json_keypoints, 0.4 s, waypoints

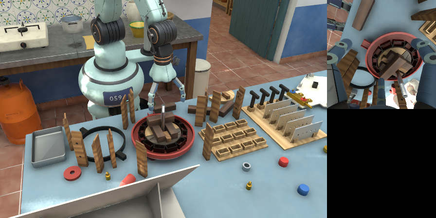R 363 115 138, 1 2 -100, 100 6 1, 130, tips 0 -73 146, 64 36 147, -63 36 147. Base. Camera 1129 -180 687, -75 29 -59, 36 93 1
{"arm": {"points": [362.1, 113.1, 258.3, 287.8, 110.4, 137.8, 437.9, 120.1, 138.8], "thumb": [0.0, -73.2, 146.5], "index": [63.8, 36.3, 146.5], "middle": [-63.4, 36.2, 146.7]}, "base": [0.0, 0.0, 0.000]}

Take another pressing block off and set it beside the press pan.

{"arm": {"points": [391.4, 81.3, 248.9, 316.7, 81.7, 128.6, 467.3, 81.8, 129.3], "thumb": [0.0, -72.4, 147.1], "index": [63.9, 36.3, 146.5], "middle": [-63.6, 36.2, 146.7]}, "base": [0.1, 0.0, 0.000]}
